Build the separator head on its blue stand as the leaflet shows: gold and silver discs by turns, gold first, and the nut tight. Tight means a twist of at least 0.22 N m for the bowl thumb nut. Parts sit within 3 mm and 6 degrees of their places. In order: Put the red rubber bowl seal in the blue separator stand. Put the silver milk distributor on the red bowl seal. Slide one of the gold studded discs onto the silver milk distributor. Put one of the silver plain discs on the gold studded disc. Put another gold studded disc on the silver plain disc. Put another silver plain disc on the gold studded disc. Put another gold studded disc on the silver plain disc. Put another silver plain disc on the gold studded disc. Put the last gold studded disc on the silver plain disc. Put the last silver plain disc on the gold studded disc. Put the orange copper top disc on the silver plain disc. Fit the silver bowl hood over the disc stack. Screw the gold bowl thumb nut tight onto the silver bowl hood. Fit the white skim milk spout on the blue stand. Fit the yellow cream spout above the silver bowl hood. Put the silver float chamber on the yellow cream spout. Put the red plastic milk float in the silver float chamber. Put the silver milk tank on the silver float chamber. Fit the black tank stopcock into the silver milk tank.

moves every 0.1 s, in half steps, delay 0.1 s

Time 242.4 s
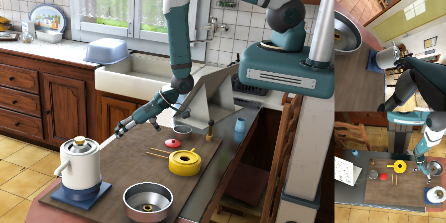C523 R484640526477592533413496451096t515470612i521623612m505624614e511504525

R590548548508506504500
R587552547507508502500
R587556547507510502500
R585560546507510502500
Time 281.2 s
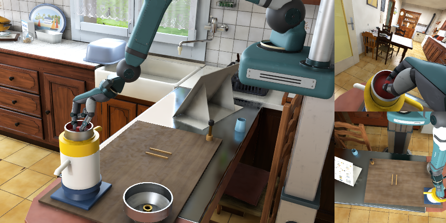C523 R436624503480588457410500543002t515534624i516557625m506545563e513501520

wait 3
Rt500505499i501495499
Rt500501500i500499500
Rt500498500i500502500
Rt500496500i499504500
Rt500493499i499509499m500500502
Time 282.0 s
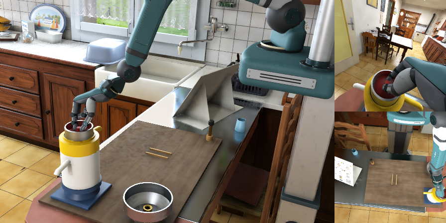C523 R437624503480588458410500543004t515532625i516558626m506545563e513501520

Rt500493500i499509500m500497504
Rt500496500i500506500m500500505
Rt500499500i500502500m500498506
Rt500501500m500500507
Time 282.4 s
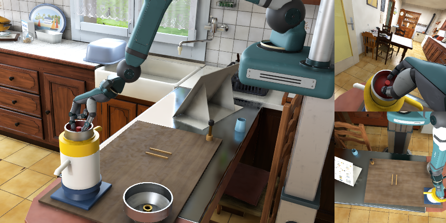C523 R437624503480588458410500543014t515526624i515567625m507543566e513501520

hold
Rm500501504
hold
hold
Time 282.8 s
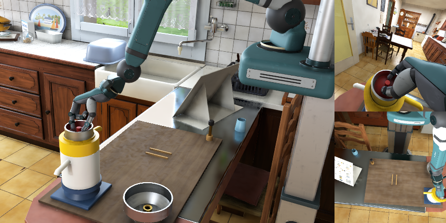C523 R437624503480588458410500543014t515526624i515567625m507543573e513501520

R500482500t500492500i500508500
R502462499
R515448493500498500500
R533448485500496500500
